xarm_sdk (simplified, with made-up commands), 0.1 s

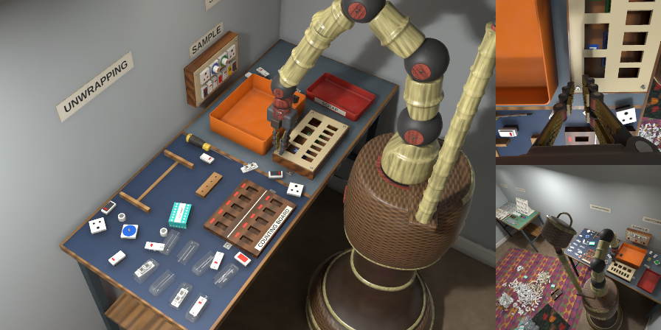R 455 -96 69, 0 0 -100, -95 32 0, 15. Base. Camera 248 1228 1474, 16 -64 -75, -97 -24 0
arm.set_servo_cartesian([454.9, -96.1, 69.0, 179.9, -0.3, -108.7])
arm.set_gripper_position(99)
base.move(0.0, 0.0, 0.0)

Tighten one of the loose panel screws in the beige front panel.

arm.set_servo_cartesian([453.9, -96.3, 62.5, 180.1, -0.3, -108.6])
base.move(0.0, -0.2, 0.0)
